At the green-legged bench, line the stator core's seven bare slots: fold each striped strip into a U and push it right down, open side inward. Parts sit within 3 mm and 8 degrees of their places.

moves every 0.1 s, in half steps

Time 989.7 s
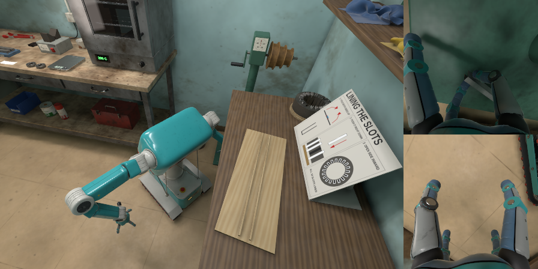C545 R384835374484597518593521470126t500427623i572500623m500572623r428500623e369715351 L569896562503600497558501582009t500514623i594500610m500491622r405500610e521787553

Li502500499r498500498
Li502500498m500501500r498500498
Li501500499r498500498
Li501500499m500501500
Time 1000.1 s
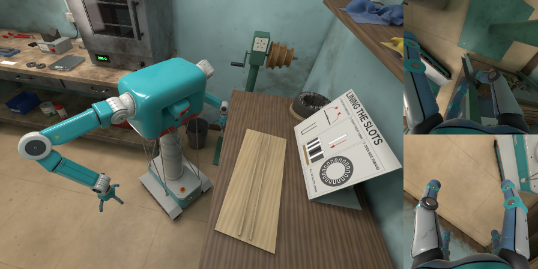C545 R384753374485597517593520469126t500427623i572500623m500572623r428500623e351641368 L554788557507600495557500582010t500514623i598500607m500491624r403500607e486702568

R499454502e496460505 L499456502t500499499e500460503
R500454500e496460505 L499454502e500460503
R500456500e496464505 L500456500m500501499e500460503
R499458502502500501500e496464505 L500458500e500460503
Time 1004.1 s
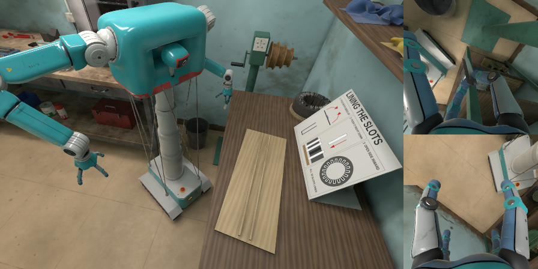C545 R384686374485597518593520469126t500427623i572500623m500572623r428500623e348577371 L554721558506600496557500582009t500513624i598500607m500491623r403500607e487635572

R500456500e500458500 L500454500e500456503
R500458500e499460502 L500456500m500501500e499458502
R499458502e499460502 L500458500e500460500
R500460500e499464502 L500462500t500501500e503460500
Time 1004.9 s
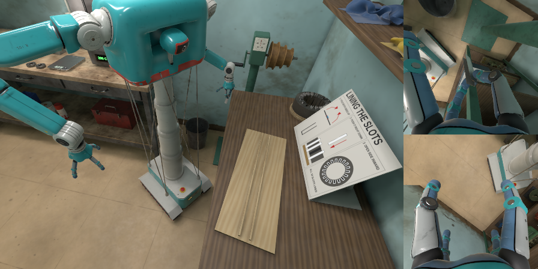C545 R384674374485597518593520469126t500427623i572500623m500572623r428500623e348565372 L554709558506600496557500582010t500514623i598500607m500492624r403500607e488621572

L500496500t500498500m500499500
hold
hold
L498478499496490499500
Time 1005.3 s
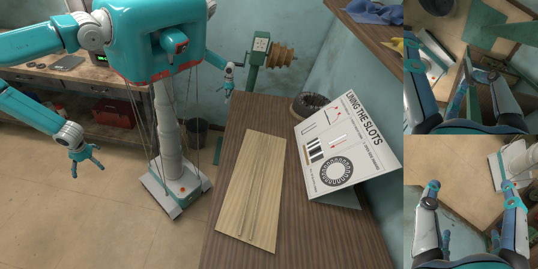C545 R384674374485597518593521469126t500427623i572500623m500572623r428500623e348564372 L554708558506600495557500582009t500513623i598500607m500490624r403500607e488621572

L498460496493482496500t500499499m500501499
L497450495493478496500m500502499
L498444493493478496500t500501500m500503499
L498438493493478496500m500502499
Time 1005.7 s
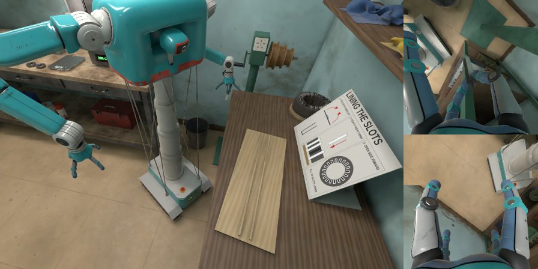C545 R384674374485597518593521469126t500427623i572500623m500572623r428500623e348564372 L554697556511599491543504590009t500513623i598500607m500491623r403500607e482619572

L498434490494480498500t500502500m500502499
L497430487496486499500t500501500
L496430486496490499500t500499500
L499430486497494500500m500500501
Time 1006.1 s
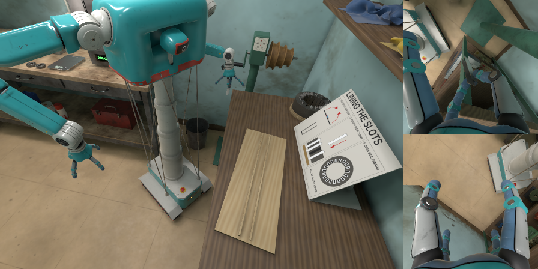C545 R384674374485597518593521469126t500427623i572500623m500572623r428500623e348564372 L553685554513599489534506594009t500515623i598500607m500492623r403500607e477616573

L499432486
L503432484502506501500t500498499m500499500
L507436482503514505500t500498499m500499500
L513442482505518507500t500497499
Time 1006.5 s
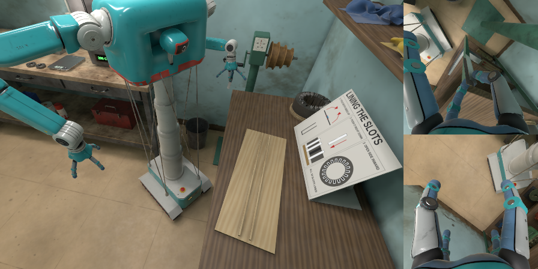C545 R384674374485597518593520469126t500427623i572500623m500572623r428500623e348564372 L554669550510599490539505592009t500513623i598500607m500490624r403500607e479614577

L517450483506520508500
L517456483506522508500m500501499
L516460484506522508500t500501500m500502499
L517462483506522508500t500502500m500503499
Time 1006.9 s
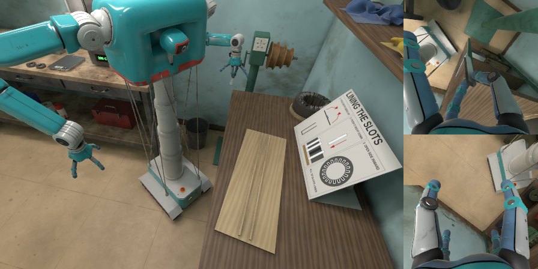C545 R384674374485597518593521469126t500427623i572500623m500572623r428500623e348564372 L557661547504600494551503586008t500512623i598500607m500490624r403500607e490613582

L518462484506522508500t500502500e565480528
L520464483505522507500t500502500e573466534
L521466481505522507500e576460534
L523464475503524505500t500500501e579462527
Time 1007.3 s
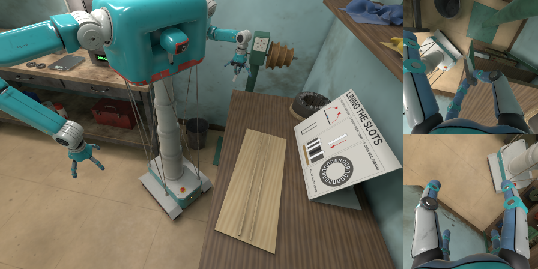C545 R384674374485597518593520469126t500427623i572500623m500572623r428500623e348564372 L561653543498600498564503576009t500515623i598500607m500492623r403500607e505607588

L529462472502524504500t500499500m500499500e581460521
L532460467500520500500e582454517
L536460463495516496500e579452511
L540464458492516494500t500499500e565470500
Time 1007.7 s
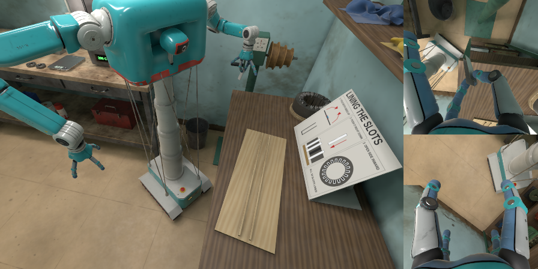C545 R384674374485597518593521469126t500427623i572500623m500572623r428500623e348564372 L569644535498600498576503565010t500514623i598500607m500491623r403500607e523597592

L541470456491514492500
L541476456491516492500
L542484459491518492500
L539492462491520492500m500501500
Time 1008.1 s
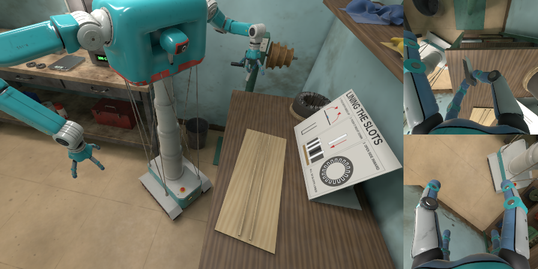C545 R384674374485597518593521469126t500427623i572500623m500572623r428500623e348564372 L577640526503600492583502556010t500514623i598500607m500491623r403500607e533596589

L532498467489522494500
L527500471491522495500
L523502475494522495500
L524504478494522495500t500499499
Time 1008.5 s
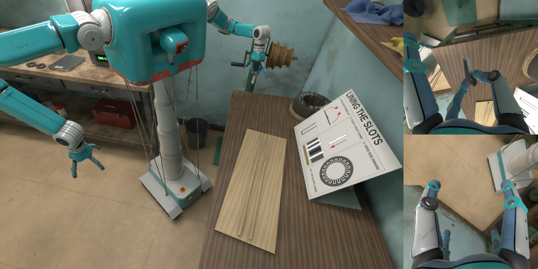C545 R384674374485597518593521469126t500427623i572500623m500572623r428500623e348564372 L584641519505599485592502539009t500514623i598500607m500491624r403500607e538597585

L522504479491522495500m500501499
L519506480491522495500
L519508480493522496500t500499499
L518508481493522496500t500498500
